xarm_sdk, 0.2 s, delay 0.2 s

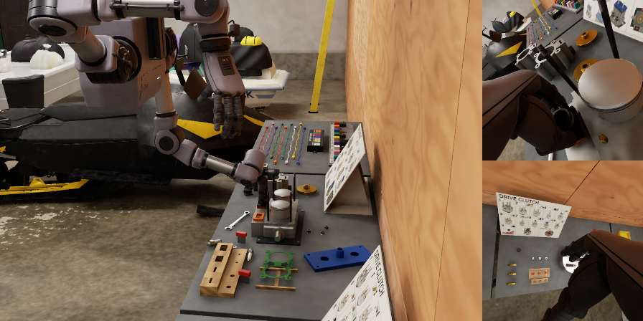R 377 -456 1452, -40 23 -89, 71 -54 -46, 96, tips 15 -12 123, 26 105 124, 5 106 125, -16 106 122, -40 102 103. L 367 380 889, 3 0 -100, 3 -100 0, 30, tips 14 -23 124, 22 -68 126, 5 -68 125, -12 -43 56, -28 -40 51. Base. Camera 614 -1585 1753, -16 93 -33, 99 16 -2
right.set_servo_cartesian([376.6, -455.8, 1452.0, -152.7, 2.8, 54.2])
right.set_gripper_position(850)
right.move_thumb(15.1, -12.1, 123.1)
right.move_index(25.9, 105.4, 124.4)
right.move_middle(5.0, 106.3, 125.3)
right.move_ring(-16.1, 106.2, 121.7)
right.move_little(-39.7, 102.0, 103.2)
left.set_servo_cartesian([367.0, 380.3, 889.3, -179.9, -1.7, 1.9])
left.set_gripper_position(263)
left.move_thumb(14.3, -23.4, 124.3)
left.move_index(22.3, -67.8, 125.7)
left.move_middle(5.0, -68.3, 125.4)
left.move_ring(-11.8, -42.7, 56.0)
left.move_little(-27.8, -40.4, 51.0)
base.move(0.0, 0.0, 0.0)

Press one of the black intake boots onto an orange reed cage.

right.set_servo_cartesian([376.6, -456.0, 1451.6, -152.7, 2.8, 54.3])
right.move_thumb(15.0, -12.0, 123.1)
left.set_servo_cartesian([366.1, 379.2, 888.3, -179.9, -1.6, 1.9])
left.set_gripper_position(394)
left.move_thumb(14.6, -15.0, 123.7)
left.move_index(23.5, -78.2, 124.7)
left.move_middle(5.0, -78.4, 125.2)
left.move_ring(-11.8, -40.7, 61.0)
left.move_little(-27.8, -38.4, 55.0)
base.move(0.0, -0.2, 0.0)
